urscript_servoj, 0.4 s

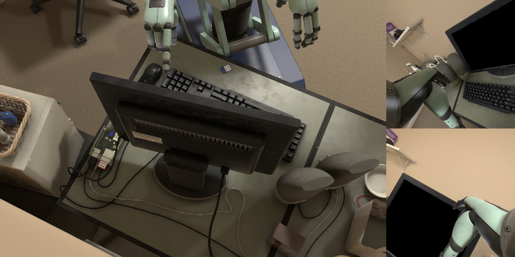R joints 55 75 -25 135 37 -89 68, 511 -388 363, 57 -14 -81, 73 -37 58, 90, tips 14 -27 117, 22 117 119, 6 41 64, -10 38 59. L joints 110 6 -81 94 73 -98 85, 505 -92 329, 0 0 -100, -100 0 0, 96, tips 15 12 123, 21 -106 124, 4 -106 125, -13 -107 122. Torso joints 293. Camera 1006 -490 1240, -34 10 -94, 33 94 -2
servoj([0.9659, 1.3137, -0.4337, 2.3643, 0.6413, -1.5567, 1.1877]) # right
rq_move(15) # right
set_thumb([0.014, -0.027, 0.117]) # right
set_index([0.022, 0.117, 0.119]) # right
set_middle([0.006, 0.041, 0.064]) # right
set_ring([-0.010, 0.038, 0.059]) # right
servoj([1.9248, 0.0987, -1.4097, 1.6346, 1.2704, -1.7160, 1.4900]) # left
rq_move(0) # left
set_thumb([0.015, 0.012, 0.123]) # left
set_index([0.021, -0.106, 0.124]) # left
set_middle([0.004, -0.106, 0.125]) # left
set_ring([-0.013, -0.107, 0.122]) # left
set_torso([0.293])

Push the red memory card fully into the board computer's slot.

servoj([0.9613, 1.3141, -0.4356, 2.3418, 0.6327, -1.5326, 1.1758]) # right
set_thumb([0.014, -0.028, 0.116]) # right
set_index([0.022, 0.116, 0.120]) # right
set_middle([0.006, 0.041, 0.065]) # right
servoj([1.9247, 0.0981, -1.4099, 1.6332, 1.2706, -1.7160, 1.4892]) # left
